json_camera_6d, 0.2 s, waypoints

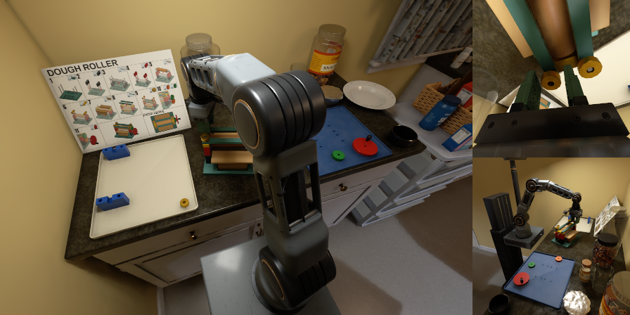R -99 -109 672, 0 63 78, -19 77 -61, 37. Base. Camera 602, 0 -63 -78
{"arm": {"position": [-0.099, -0.109, 0.672], "rotation": [0.981, 0.149, -0.124, -0.193, 0.765, -0.614], "gripper": 0.037}, "base": [0.000, 0.000, 0.000]}

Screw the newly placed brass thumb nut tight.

{"arm": {"position": [-0.099, -0.109, 0.672], "rotation": [0.964, -0.208, 0.164, 0.265, 0.752, -0.604], "gripper": 0.037}, "base": [0.000, 0.000, 0.000]}
